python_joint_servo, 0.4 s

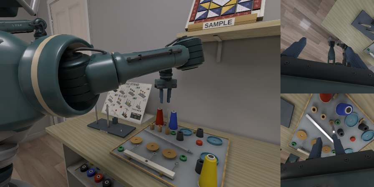R joints 111 59 -116 78 -78 85 -9, 513 -419 1013, 1 1 -100, 42 -91 0, 30. L joints 136 41 -118 72 -60 104 -154, 494 308 1231, 0 0 -100, 0 -100 0, 110. Torso joints 412. Base. Camera -224 -430 1217, 96 20 -22, 20 -98 -1
right.servo_j([1.938, 1.027, -2.016, 1.359, -1.356, 1.475, -0.150])
right.gripper.move(0.030)
left.servo_j([2.371, 0.718, -2.068, 1.259, -1.042, 1.817, -2.684])
left.gripper.move(0.110)
torso.move(0.412)
base.move(0.000, 0.000, 0.000)

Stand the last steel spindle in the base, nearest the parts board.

right.servo_j([1.869, 1.013, -2.011, 1.269, -1.361, 1.428, -0.377])
